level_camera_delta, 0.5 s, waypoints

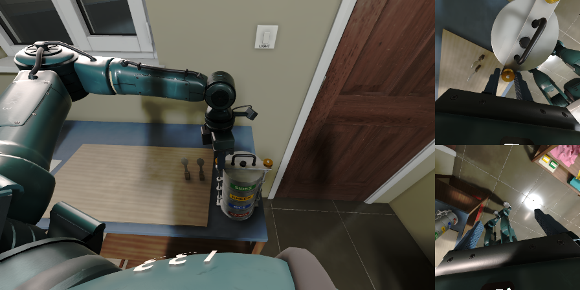R 449 234 0, -1 100 0, 62 1 -78, 110. L 6 368 334, 0 100 0, 18 0 -98, 31. Base. Head 23 43. Camera 614, 0 68 73, 100 0 0

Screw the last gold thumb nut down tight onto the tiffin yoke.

R500500500 L500500500500380500500 E499500
